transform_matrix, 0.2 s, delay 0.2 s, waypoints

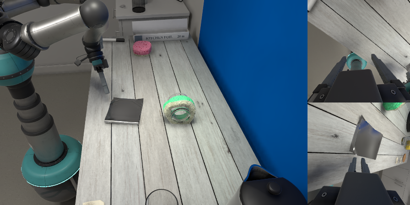R 228 -337 52, -22 -56 -80, -53 -63 57, 14. L 395 -73 128, 0 0 -100, 0 -100 0, 80. Camera -270 -1041 717, 57 49 -66, 65 -76 0
right matrix: 0.823 -0.526 -0.215 0.228 -0.546 -0.627 -0.556 -0.337 0.158 0.575 -0.803 0.052; gripper: 0.014
left matrix: 1.000 0.000 0.000 0.395 0.000 -1.000 0.000 -0.073 0.000 0.000 -1.000 0.128; gripper: 0.080

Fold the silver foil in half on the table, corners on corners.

right matrix: 0.802 -0.567 -0.189 0.220 -0.579 -0.660 -0.479 -0.357 0.147 0.494 -0.857 0.077; gripper: 0.010
left matrix: 1.000 0.000 0.000 0.394 0.000 -1.000 0.000 -0.073 0.000 0.000 -1.000 0.128
